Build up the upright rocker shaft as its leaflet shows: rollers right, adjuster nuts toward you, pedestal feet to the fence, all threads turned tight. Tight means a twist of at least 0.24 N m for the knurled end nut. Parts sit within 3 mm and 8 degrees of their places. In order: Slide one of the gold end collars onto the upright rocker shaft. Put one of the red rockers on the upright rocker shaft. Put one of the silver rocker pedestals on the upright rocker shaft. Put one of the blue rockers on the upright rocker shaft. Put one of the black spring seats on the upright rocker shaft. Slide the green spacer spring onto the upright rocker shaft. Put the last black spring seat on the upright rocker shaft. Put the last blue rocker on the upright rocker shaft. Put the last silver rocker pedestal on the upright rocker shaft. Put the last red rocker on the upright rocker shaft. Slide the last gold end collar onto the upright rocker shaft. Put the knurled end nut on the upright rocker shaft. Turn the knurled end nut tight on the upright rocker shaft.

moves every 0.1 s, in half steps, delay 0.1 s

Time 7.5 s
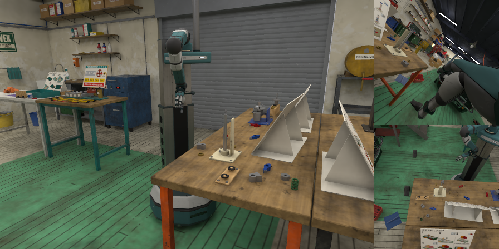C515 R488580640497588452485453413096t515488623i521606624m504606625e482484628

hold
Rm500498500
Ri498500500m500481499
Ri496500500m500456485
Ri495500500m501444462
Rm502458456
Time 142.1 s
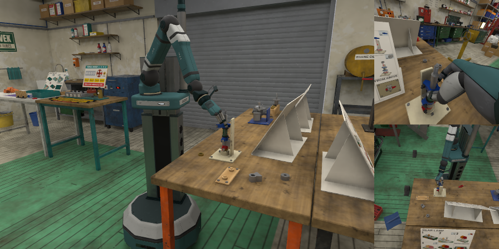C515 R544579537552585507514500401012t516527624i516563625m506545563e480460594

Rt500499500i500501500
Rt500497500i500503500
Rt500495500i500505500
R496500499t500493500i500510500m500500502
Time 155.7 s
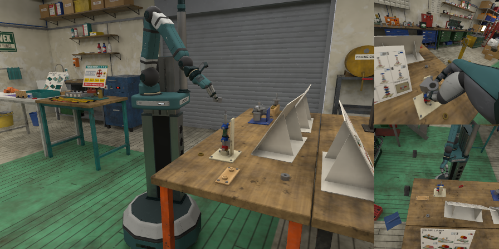C515 R534549553553585508517499401013t516526624i515564625m507545563e456444620

hold
hold
hold
Rt501521494 B499500499
B492500493
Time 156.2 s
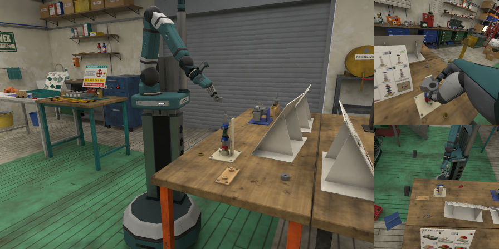C515 R535549554552585509518500402013t516526624i515564625m507545563e456443620

R500500502 B480500481
R499500504 B466501467
B453502454
B443503445
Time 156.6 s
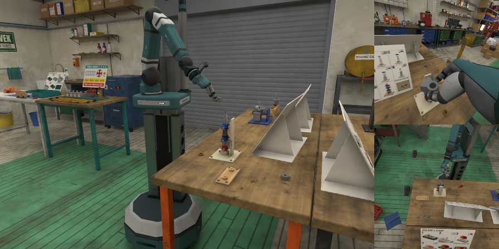C515 R533549557553585507513500401013t515526624i515564625m507545563e457443627

R500498500 B437503441
R500498500 B436504440
B438504441
B444503448
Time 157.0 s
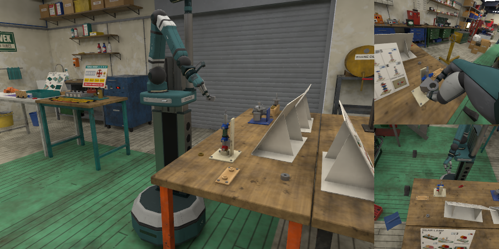C515 R526549568553585498497500400014t515526624i515564625m507545563e462443649

B452502458
B465501469
B479501481
R499502498
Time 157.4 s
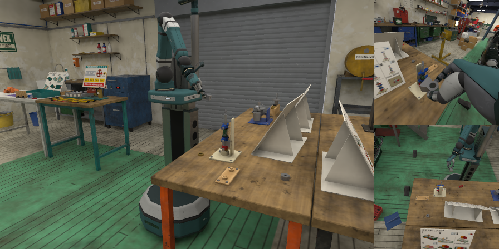C515 R522549577552585491484499401014t515526624i515564625m507545563e469443666

hold
hold
hold
R501498502
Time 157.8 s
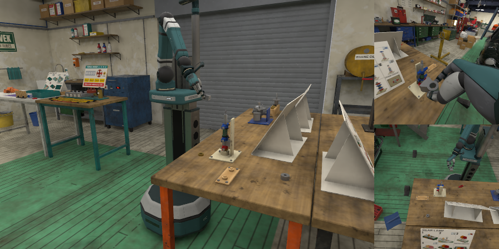C515 R522549578552585491483500401014t515526624i515564625m507545563e470443667

hold
hold
R509502471498506493500
R519506439497510487500
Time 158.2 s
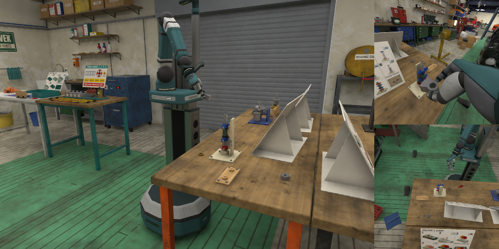C515 R522549578552585491483500401014t515526624i515564625m507545563e470443667

R529512410496514483500
R531512401495516480500
R530510398493516478500
R525510399493516480500
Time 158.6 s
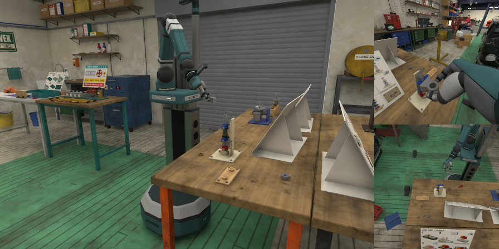C515 R528551562560578484474500403014t515526624i515564625m507545563e476448654

R519510416494512482500
R514506437495510486500
R505500462496506491500
R501500480497504495500
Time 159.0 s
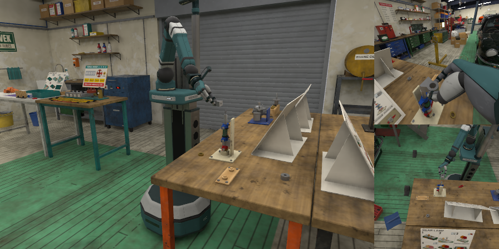C515 R533553545567570476466500406014t515526624i515564625m507545563e481454641

R498500491
hold
hold
hold
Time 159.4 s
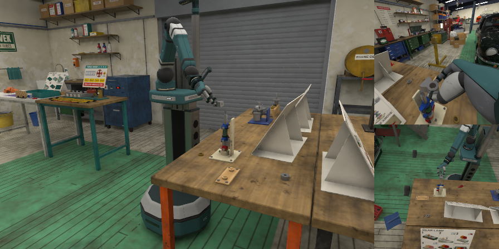C515 R533553542568568474464500407014t515526624i515564625m507545563e481456639

hold
R520500493500498500500
R541502484500494500500
R552504480500494500500
R548508483500494500500
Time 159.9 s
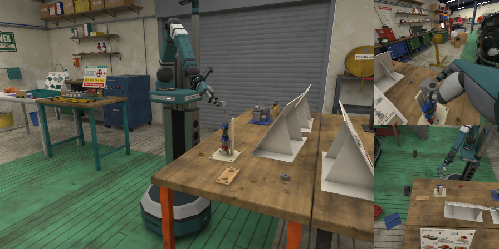C515 R537553540569568475466500406014t515526624i515564625m507545563e483457638

R532514489
R514522495
R504528499
R500528502
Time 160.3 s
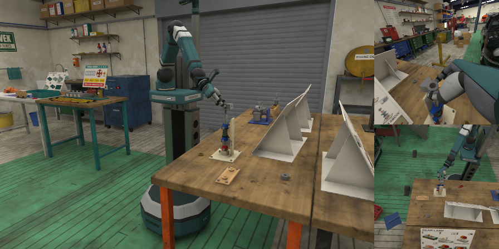C515 R544556538570568477469500405014t515526624i515564625m507545563e487461634

R500528502500500500500
R500528500
R500528500
R500528502
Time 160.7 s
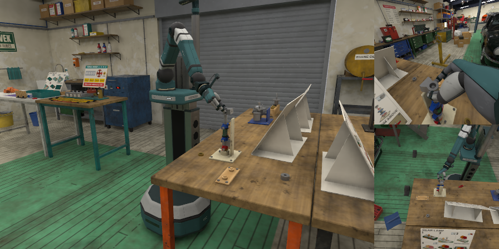C515 R544562538570568477469500405014t515526624i515564625m507545563e488463631

R500528500
R500530500
R500532500
R500534500
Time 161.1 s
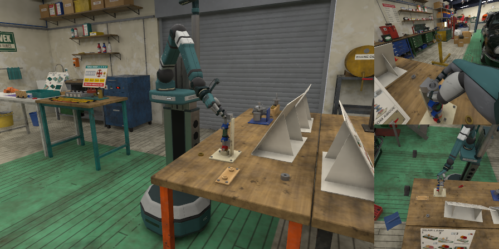C515 R544567538570568477469500405013t515526624i515564625m507545563e490466628

R500528500
R500516500
R500506500
hold
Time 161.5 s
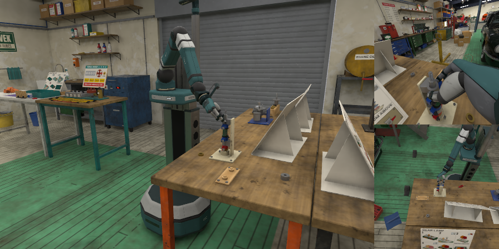C515 R544573538570568477469500405013t515526624i515564625m507545563e491470625

hold
R500500500t501511497i502490497
R500502500t500501500i500499500
Rt500498500i500502500
Rt500496500i500504500
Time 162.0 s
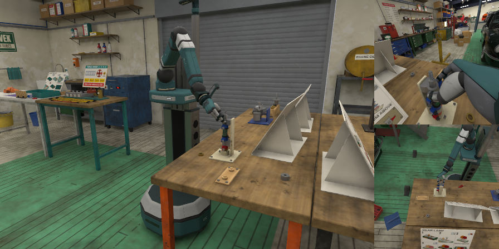C515 R544574538570568477469500405015t515525624i515566625m507545563e491470625

Rt500492500i500509500m500500502
Rt500492500i500509500m500499505
Rt500496500i500506500m500500506
Ri500501500m499500506
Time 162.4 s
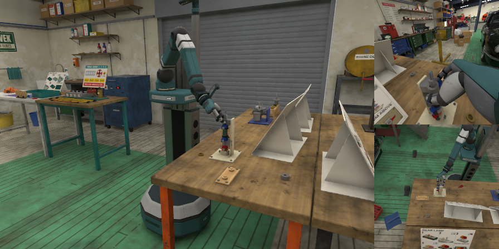C515 R544574538570568477469500405027t515518624i515574625m507545566e491470625

Rm499499505
Rm500499504
Rt500501500m500500502
Rm500500502
R489486503
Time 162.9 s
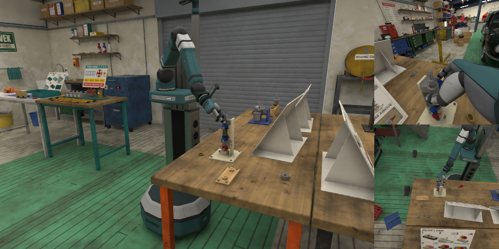C515 R544574538570568477469500405026t515518624i515575625m506544573e491470625

R468466511500504500500
R455452516500506500500
R455454516500506500500
R468466511500504500500
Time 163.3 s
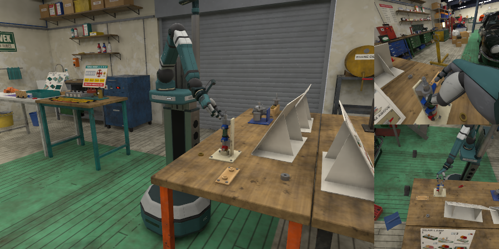C515 R539568539569568476467500406026t515519624i515575625m506544574e488465629

R482480506
R491490504
R496496501500500500500
hold
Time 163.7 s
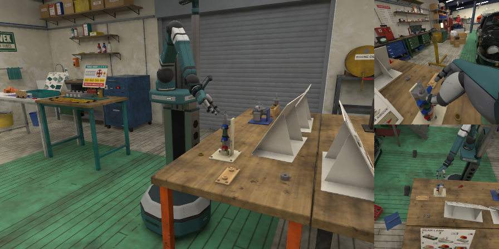C515 R534563541568568474465500406026t515519624i515575625m506544574e485461632

hold
hold
R510514525501494504500t500512500i500488500
R523530549502488509500
R532542572501482513500t501512500i501487500
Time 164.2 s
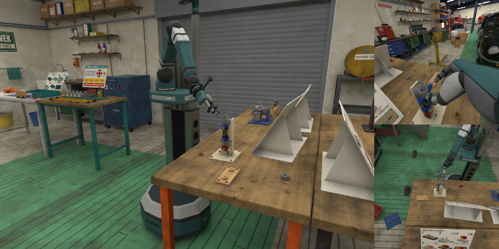C515 R535565544568569476467500406018t515524624i515569626m506544574e485461633

R535548581503480513500t501510500
R535552589502478515500t500503500i500494500
R533554591502476515500t500503500i500496500
R531556592502476515500t500502499i501496499
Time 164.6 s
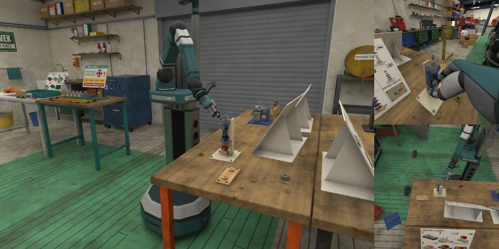C515 R541574558564575485479498402003t515534625i516560626m506544574e489461634

R529554592502476515500t501509498i502491497m500500498
R524554593500476515500t500502499i500497499m500499500
R520554594500474515500t500506498i500494498m500500499
R516556593500474515500t500509497i501491497m500500497
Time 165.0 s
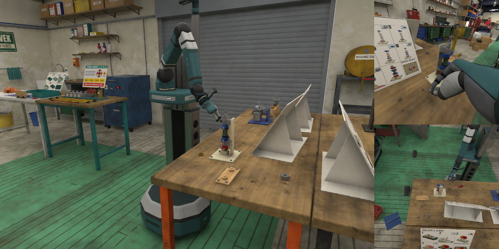C515 R546587580556583497499498400000t516539623i517553624m506543573e495463635

R514556592500474515500t501509497i502490496m500500497
R510558593500474515500t501505498i501495498m500500497
R506554590500474515500t500496502i499506502m500500503
R502544573501480511500i499507502m500499503
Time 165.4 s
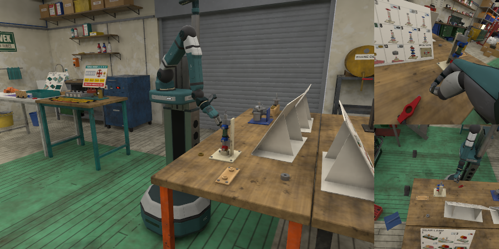C515 R548597596548588506515498401000t516540623i517551624m506544570e503467636

R501532552500486508500
R500520531501490504500i500502500m500500502
R501510519
R501504511
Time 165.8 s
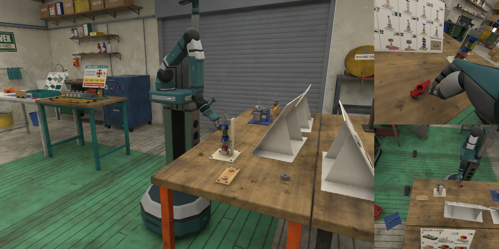C515 R548605608541590511526500404000t515536625i516557625m506543574e508471636

R501502504500498500500
hold
hold
hold
R524500485500498500500
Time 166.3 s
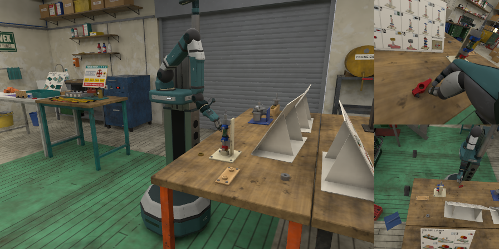C515 R548605609541591511527500404000t515536625i516557625m506543574e509472636

R551502469500496500500
R569510462500496500500
R566518465500496500500
R543534478
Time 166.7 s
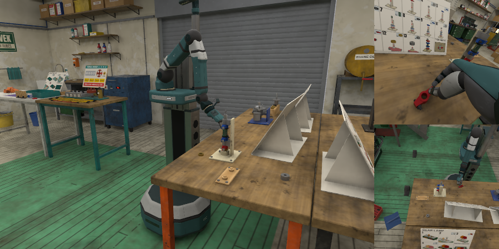C515 R556606604541591512529500404000t515536625i516557625m506543574e511474636

R515546491
R488538497500502500500
R472520495500506500500
R462506495500506500500
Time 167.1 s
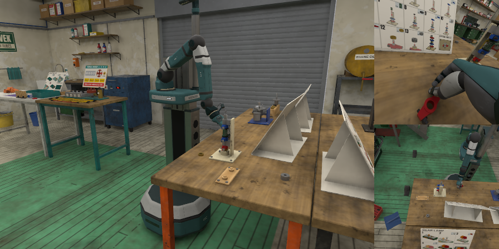C515 R561614601540591513530500405000t515536625i516557625m506543574e516481633

R459502498500506500500
R460500502500506500500
R464500505500506500500
R473500508
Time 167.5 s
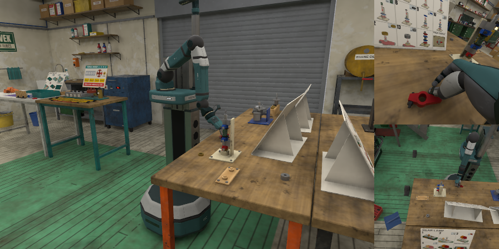C515 R553615600541591511526500403000t515536625i516557625m506543574e513481630

R484500506
R493498504
hold
R498500500
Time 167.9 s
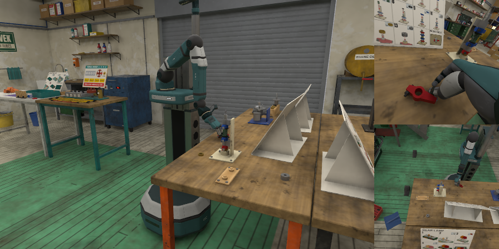C515 R550615602541591510524500403000t515536625i516557625m506543574e512481630

hold
R500496498t500494500i499506501
R501476496t500482500i499518501
R501456496500502498500t500482500i499519500
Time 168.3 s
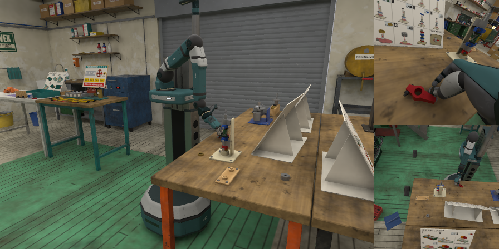C515 R550614602541591510524500403000t515535625i516558625m506543574e512480630

R489456518502506492500
R477470542504510484500
R474488547502510484500
R481498536501508486500
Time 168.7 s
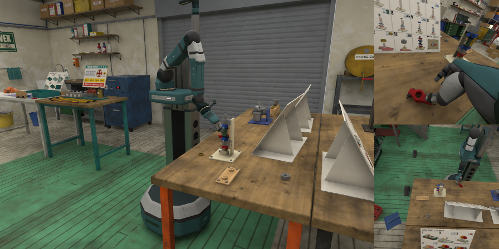C515 R548607605546588510520500402027t515518625i515576625m506543575e509474633

R488502524502504492500
R494502515503502497500
R498500508500502498500
hold
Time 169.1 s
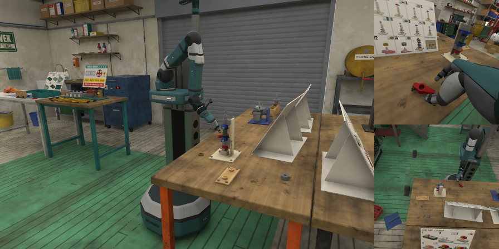C515 R545606610552585509516500401027t515518625i515577625m506543575e510475633

hold
R500500500500500500500
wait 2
R524514502500496500500
R545528501500492500500
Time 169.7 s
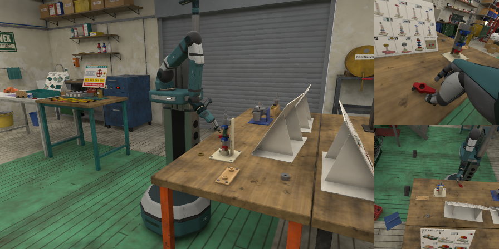C515 R545606611552585508516500401027t515518625i515577625m506543575e511475633

R547536501500492500500
R533536500500494500500
R516526500
R508516500
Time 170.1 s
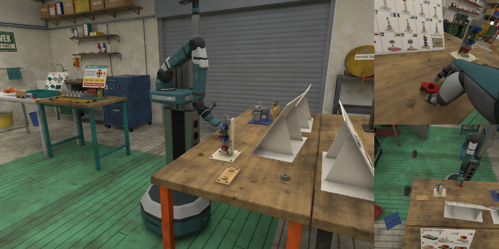C515 R552612611552585511521500402027t515518625i515577625m506543575e516482633

R502508500
hold
hold
hold
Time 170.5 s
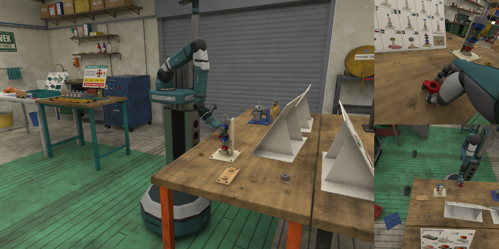C515 R554615611552585511521500402027t515518625i515577625m506543575e518484632

hold
Rt500507500i500495500
hold
Rt500507500
Rt500505500i500495500
Rt500505500
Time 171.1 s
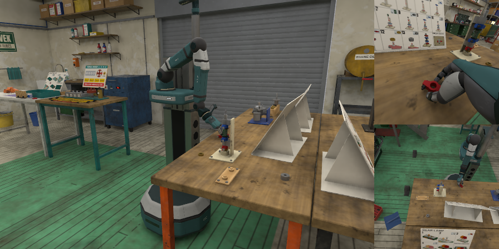C515 R554615611552585511521500402018t515525625i515572625m506543574e518484632

Rt500505500i500495500
Rt500505500i500495500
Rt500501500i500499500
Rt500508497i501493498m500500499
Rt501515495i502486496m500500497
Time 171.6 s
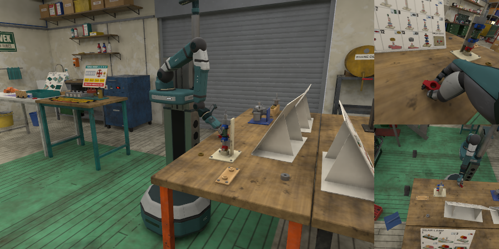C515 R554615611552585511521500402013t515528625i515568626m506543574e518484632

Rt501520493i502481494
Rm500500497
Ri503481494m500500497
Ri503481494m500500497
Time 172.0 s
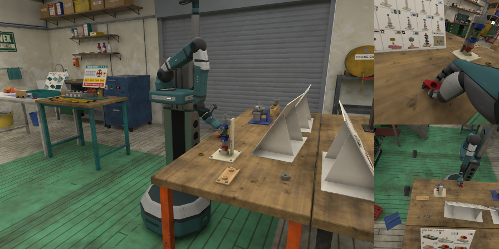C515 R554615611552585511521500402010t515531624i515567625m506543571e518484632

Rm500500497
hold
Rm500500497
R500486500
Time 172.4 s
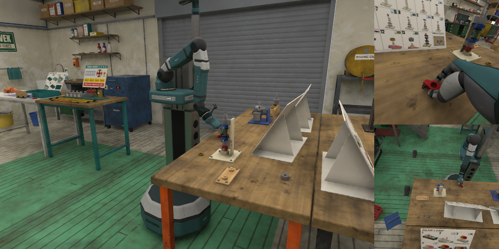C515 R554615611552585511521500402010t515531624i515567625m506544568e518484632

R500462500m500500497
R500436494
R499416481500504500500m500501498
R498412458500508500500
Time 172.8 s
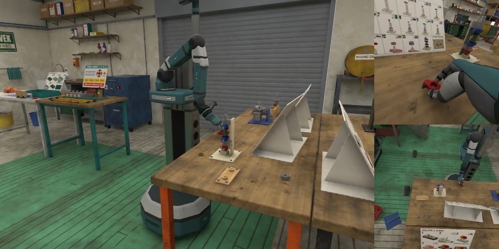C515 R554608610552585511521500402010t515531624i515567625m506544565e514478635

R494420435500512500500
R492430418500514500500
R487434412500516500500
R483434411500516500500
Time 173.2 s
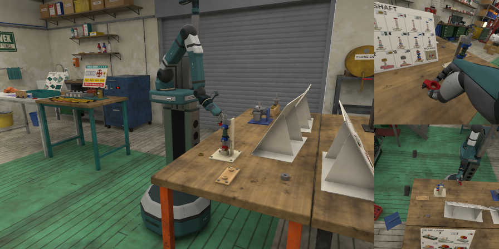C515 R553592598553585507514500401010t515531624i515567625m506545564e503464640

R479434412500516500500
R475436411500516502500
R470438412500516502500
R468438414500516500500
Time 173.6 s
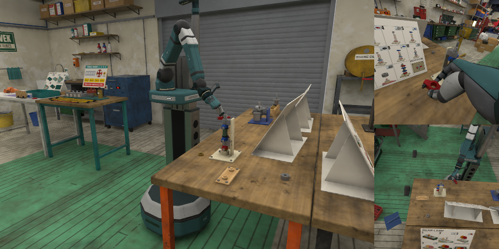C515 R549579580553585502502500400010t515531624i515567625m506545564e493458642

R464438413500516500500
R460438414500516500500
R457440415498514500500
R455442417498514500500
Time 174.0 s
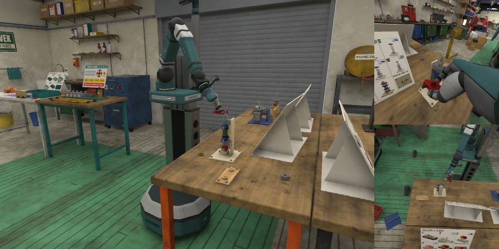C515 R544568565553585497493501400010t515531624i515567625m506545564e486455642

R455444417500514500500
R461454424500512500500
R472468439500508500500
R484484457500506500500
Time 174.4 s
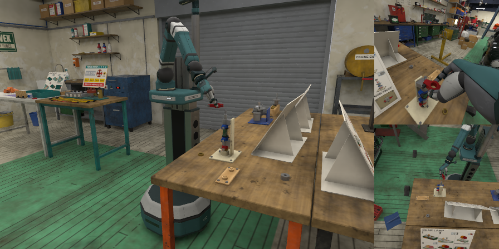C515 R535555546552585491482501402010t515531624i515567625m506545564e482455641

R494494474
R497500487
hold
R498500500498500500500
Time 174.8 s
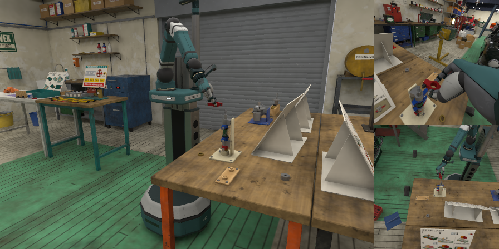C515 R533553540552585489479501402010t515531624i515567625m506545564e482456638

hold
hold
hold
R521500497500496500500
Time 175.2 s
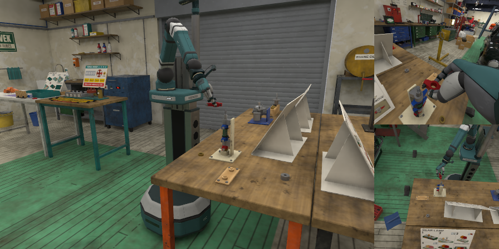C515 R533553540552585489479500402010t515531624i515567625m506545564e482456638

R543502494500492500500
R555506493500492500500
R551510494500492500500
R532518498
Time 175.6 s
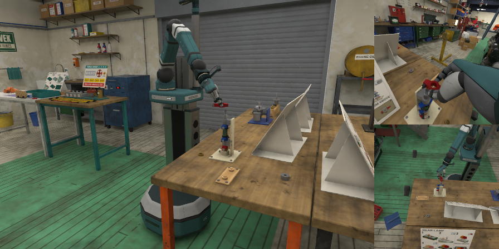C515 R542554539552585491483500401010t515531624i515567625m506545564e485458636

R513526499
R504530501
R500528502
R500528502
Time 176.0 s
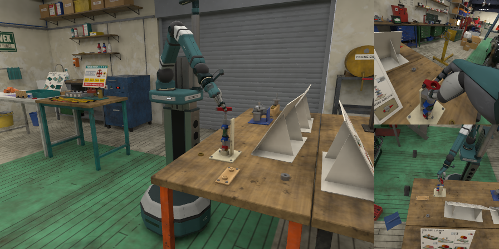C515 R544559538552585492485500401010t515531624i515567625m506545564e487461633

R500528502
R500530500
R500530500
R498524500
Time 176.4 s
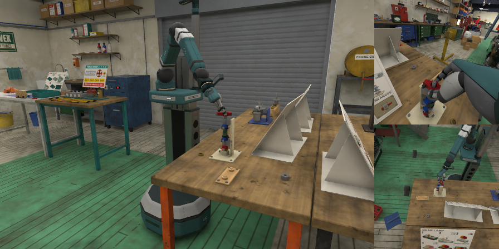C515 R544565538552585492485500401010t515531624i515567625m506545564e489464631

R500514500
hold
hold
hold
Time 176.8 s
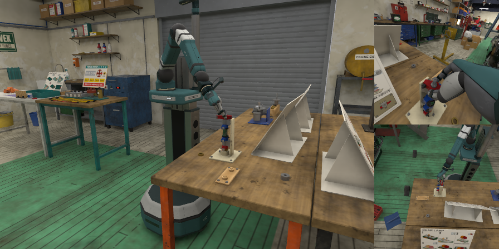C515 R544568538552585492485500401010t515531624i515567625m506545564e489465629

R498500500t501509498i502490498
R498502500t501500500i500499500
Rt500498500i500502500
R500500502t500496500i500504500
